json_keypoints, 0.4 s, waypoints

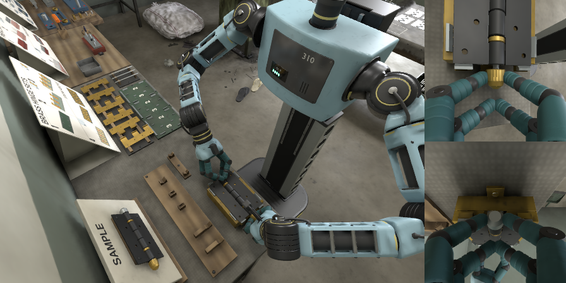R 389 23 881, 0 64 -77, -100 -2 -2, 15, tips 18 -15 130, 19 15 130, -19 5 126, -19 -5 126. L 387 207 863, -27 -38 -88, -95 -2 30, 15, tips 19 16 130, 19 -15 130, -19 -6 127, -19 6 127. Base. Camera 652 316 1565, -38 -49 -79, -79 61 1
{"right": {"points": [388.7, -54.6, 973.2, 406.6, 22.8, 881.6, 372.0, 22.3, 881.0], "thumb": [18.2, -15.4, 129.9], "index": [18.6, 15.4, 129.9], "middle": [-18.6, 4.8, 126.5], "ring": [-18.6, -5.4, 126.3]}, "left": {"points": [419.8, 253.0, 969.0, 370.4, 206.7, 868.4, 403.6, 207.4, 857.8], "thumb": [19.2, 15.6, 129.7], "index": [18.6, -15.4, 130.3], "middle": [-18.6, -5.8, 126.9], "ring": [-18.6, 5.8, 126.9]}, "base": [0.0, 0.0, 0.000]}

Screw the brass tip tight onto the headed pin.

{"right": {"points": [432.6, -54.9, 963.5, 404.8, 22.4, 875.4, 386.1, 22.0, 883.3], "thumb": [18.5, 6.8, 119.0], "index": [18.6, -17.9, 109.4], "middle": [-18.6, -15.3, 113.0], "ring": [-18.6, 15.2, 112.8]}, "left": {"points": [338.4, 254.2, 962.0, 379.7, 209.5, 858.1, 397.6, 209.9, 867.0], "thumb": [18.9, 3.8, 125.8], "index": [18.6, 2.3, 122.5], "middle": [-18.6, 3.0, 122.9], "ring": [-18.6, -3.1, 122.9]}, "base": [0.2, -0.2, 0.000]}
